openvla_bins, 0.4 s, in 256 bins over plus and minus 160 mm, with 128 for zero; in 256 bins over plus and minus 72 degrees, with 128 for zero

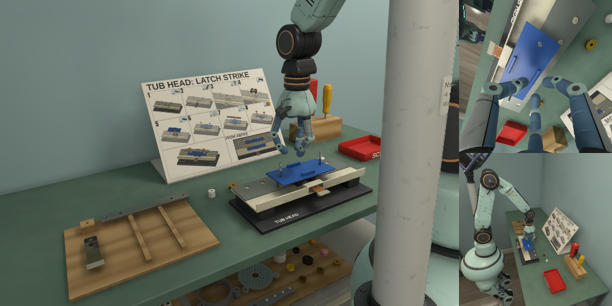R 160 -12 781, 4 92 39, -48 -33 81, 28, tips 0 -22 147, 19 11 147, -19 11 147. Base. Camera 422, -4 -92 -39

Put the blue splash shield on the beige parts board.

129 151 138 128 129 128 46 128 128 128 127 128 128 128 129 128 128 128 128
